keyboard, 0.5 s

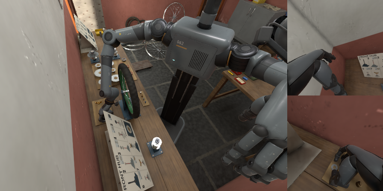R -226 881 450, 22 93 -28, -90 9 -43, 14, tips 18 25 107, 26 67 109, 6 44 75, -13 40 67. L 211 251 94, 0 100 0, 56 0 83, 96, tips 17 13 122, 29 -106 123, 6 -107 125, -18 -107 121. Base. Camera 892, 4 79 62, 100 -5 0

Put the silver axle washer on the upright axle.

R> f5
